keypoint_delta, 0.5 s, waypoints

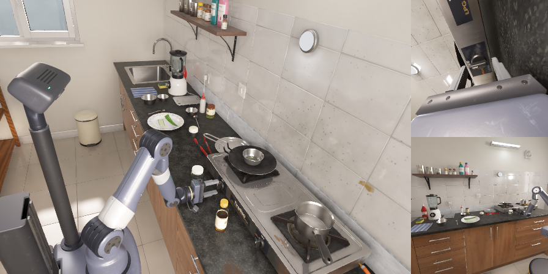R 114 871 954, 91 2 40, -1 100 -1, 58. Base. Camera 931, 4 53 85, 100 -8 0

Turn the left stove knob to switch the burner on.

R511500506501501500501501498 B500499500
